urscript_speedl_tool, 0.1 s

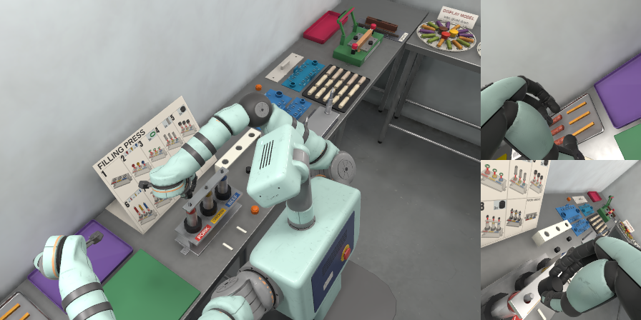R -154 911 690, 0 100 2, 36 -2 93, 17, tips 13 25 104, 20 54 105, 6 54 104. L -416 847 404, 0 100 0, 94 0 -35, 21, tips 14 -16 90, 14 -62 92, 5 -37 63. Base. Camera 1181, 0 75 67, 100 0 0

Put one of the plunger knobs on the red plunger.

speedl(in_tool([0.005, 0.008, 0.010, -0.01, 0.00, -0.03]), a=5) # right
rq_move(248) # right
set_thumb([0.000, 0.000, 0.000]) # right
set_index([0.000, 0.000, 0.000]) # right
set_middle([0.000, 0.000, 0.000]) # right
speedl(in_tool([0.000, 0.000, 0.000, 0.00, 0.00, 0.00]), a=5) # left
rq_move(190) # left
set_thumb([0.000, 0.000, 0.000]) # left
set_index([0.000, 0.000, 0.000]) # left
set_middle([0.000, 0.000, 0.000]) # left
set_base([0.000, 0.000, 0.00])
